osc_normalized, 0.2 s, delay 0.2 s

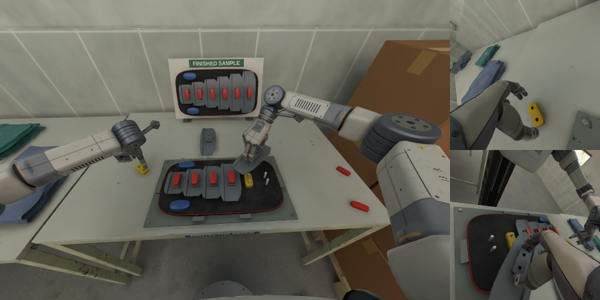R 546 -155 101, 1 0 -100, -67 74 -1, 55, tips 15 10 124, 24 80 125, 6 80 125, -10 43 56, -22 42 51. L 578 332 57, 0 0 -100, -58 -81 0, 72, tips 15 -3 124, 24 -90 125, 6 -90 125, -10 -40 66, -22 -39 59. Base. Head -4 44. Camera 132 -5 533, 72 -5 -69, -7 -100 0

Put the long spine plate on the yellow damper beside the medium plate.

[-0.088, 0.037, 0.001, 0.001, -0.008, 0.228, 0.16, 0.000, 0.000, 0.000, 0.000, 0.000, 0.000, 0.000, 0.000, 0.000, 0.000, 0.000, 0.000, 0.000, 0.000, 0.000, 0.000, 0.000, 0.000, 0.000, 0.000, 0.000, -0.50, 0.000, 0.000, 0.000, 0.000, 0.000, 0.000, 0.000, 0.000, 0.000, 0.000, 0.000, 0.000, 0.000, 0.000, 0.000, 0.000, 0.000, 0.000, 0.000, 0.000]
